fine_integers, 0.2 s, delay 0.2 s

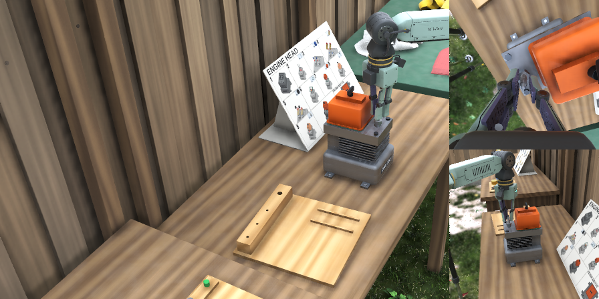R 578 21 217, 0 0 -100, 100 -2 0, 17. Base. Camera -441 1065 1088, 73 -39 -56, -53 -84 -11
57849,2110,21699,-22470,-21933,-30,1734,0,0,0

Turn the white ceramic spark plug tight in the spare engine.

57753,2225,21716,-11436,-29229,-37,1736,-3,-2,0
